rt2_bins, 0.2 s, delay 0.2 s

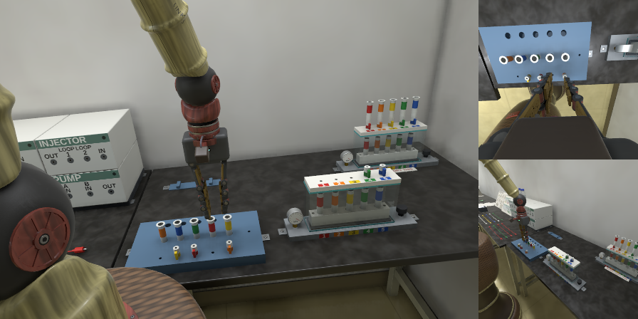R 336 -273 948, 0 0 -100, -29 -96 0, 26. Base. Camera -278 -142 1352, 86 -28 -43, -35 -93 -9

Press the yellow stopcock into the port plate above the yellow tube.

0 131 157 117 128 129 129 205 128 128 128
